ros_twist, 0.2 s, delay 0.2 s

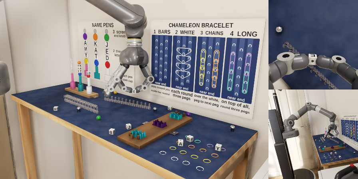R 589 -163 77, -10 -5 -99, -75 66 4, 10, tips 0 -19 158, 30 105 172, 0 14 160, -30 106 171. Base. Camera -156 -706 336, 78 57 -26, 59 -81 0

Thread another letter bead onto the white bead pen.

twist: {linear: {x: 0.030, y: 0.263, z: 0.102}, angular: {x: 0.02, y: -0.01, z: 0.55}}
gripper: {position: 0.000}
thumb: {thumb_x: 0.000, thumb_y: 0.000, thumb_z: 0.000}
index: {index_x: 0.000, index_y: -0.026, index_z: 0.014}
middle: {middle_x: 0.000, middle_y: 0.000, middle_z: 0.000}
ring: {ring_x: 0.000, ring_y: -0.004, ring_z: -0.001}
cmd_vel: {linear: {x: 0.000, y: 0.000}, angular: {z: 0.00}}
